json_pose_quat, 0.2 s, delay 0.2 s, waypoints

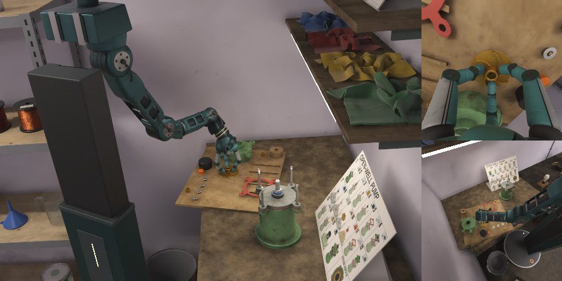R 485 -161 37, 0 0 -100, -6 100 0, 34, tips 0 -25 153, 22 12 153, -22 13 152. Base. Camera -928 -946 1041, 75 46 -47, 48 -87 -8
{"arm": {"position": [0.485, -0.161, 0.037], "rotation": [0.001, 0.032, -0.999, 0.000], "gripper": 0.034, "thumb": [0.000, -0.025, 0.153], "index": [0.022, 0.012, 0.153], "middle": [-0.022, 0.013, 0.152]}, "base": [0.000, 0.000, 0.000]}

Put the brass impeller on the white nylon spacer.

{"arm": {"gripper": 0.007, "thumb": [0.000, -0.008, 0.147], "index": [0.001, 0.001, 0.143], "middle": [-0.002, 0.001, 0.143]}, "base": [0.000, 0.000, 0.001]}
